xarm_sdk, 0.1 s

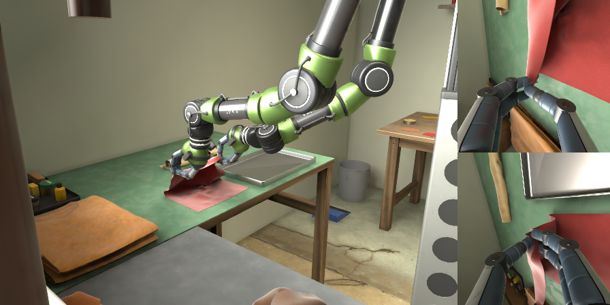R 593 -88 98, 69 -16 -70, -69 15 -71, 0, tips 0 -6 145, 12 4 147, -12 5 147. L 633 108 99, 69 -16 -71, -69 15 -71, 0, tips 0 -6 141, 12 -14 145, -12 -12 144. Base. Camera -74 1053 534, 46 -83 -30, -87 -48 -1
right.set_servo_cartesian([593.0, -88.0, 98.5, -134.8, -0.2, -102.8])
right.set_gripper_position(0)
right.move_thumb(0.0, -6.2, 145.5)
right.move_index(11.5, 4.4, 146.9)
right.move_middle(-11.5, 4.7, 147.3)
left.set_servo_cartesian([632.9, 107.6, 98.8, -135.1, -0.3, -102.7])
left.set_gripper_position(0)
left.move_thumb(0.0, -6.0, 141.0)
left.move_index(11.5, -14.3, 145.3)
left.move_middle(-11.5, -11.9, 144.5)
base.move(0.0, 0.0, 0.0)

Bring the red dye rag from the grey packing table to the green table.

right.set_servo_cartesian([574.6, -86.1, 87.7, -134.8, -0.2, -102.3])
right.move_thumb(0.0, 9.1, 138.0)
right.move_index(11.5, -7.8, 141.3)
right.move_middle(-11.5, -8.0, 141.4)
left.set_servo_cartesian([611.9, 110.8, 87.0, -135.1, -0.3, -102.3])
left.move_thumb(0.0, -13.5, 136.4)
left.move_index(11.5, -4.8, 141.6)
left.move_middle(-11.5, -5.9, 142.1)
base.move(0.1, 0.0, 0.0)
